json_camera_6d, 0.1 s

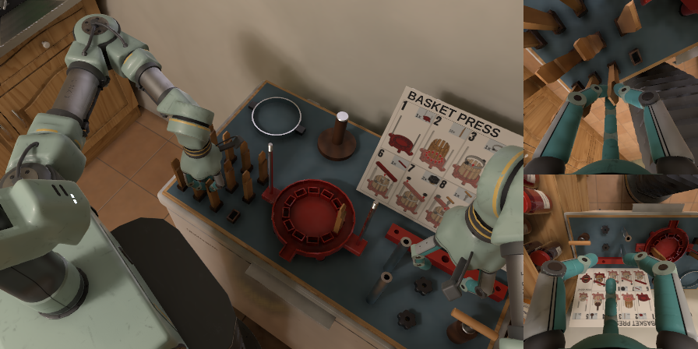R 285 138 643, 3 52 85, -43 -76 48, 44, tips 0 -30 146, 26 15 146, -26 15 147. L -130 22 1007, 3 52 85, 82 47 -32, 5, tips 0 13 148, 8 -5 147, -8 -5 148. Base. Camera 990, -3 -52 -85
{"right": {"position": [0.285, 0.138, 0.643], "rotation": [-0.905, 0.375, -0.202, -0.425, -0.764, 0.485], "gripper": 0.044, "thumb": [0.000, -0.030, 0.146], "index": [0.026, 0.015, 0.146], "middle": [-0.026, 0.015, 0.147]}, "left": {"position": [-0.130, 0.022, 1.007], "rotation": [0.565, -0.712, 0.417, 0.825, 0.469, -0.316], "gripper": 0.005, "thumb": [0.000, 0.013, 0.148], "index": [0.008, -0.005, 0.147], "middle": [-0.008, -0.005, 0.148]}, "base": [0.000, 0.000, 0.000]}

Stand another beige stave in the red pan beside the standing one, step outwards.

{"right": {"position": [0.285, 0.138, 0.643], "rotation": [-0.905, 0.375, -0.202, -0.425, -0.765, 0.485], "gripper": 0.044, "thumb": [0.000, -0.030, 0.146], "index": [0.025, 0.015, 0.146], "middle": [-0.026, 0.015, 0.146]}, "left": {"position": [-0.125, 0.006, 0.979], "rotation": [0.557, -0.716, 0.421, 0.830, 0.463, -0.312], "gripper": 0.000, "thumb": [0.000, 0.002, 0.144], "index": [0.004, 0.005, 0.143], "middle": [-0.004, 0.005, 0.144]}, "base": [0.000, 0.000, 0.000]}
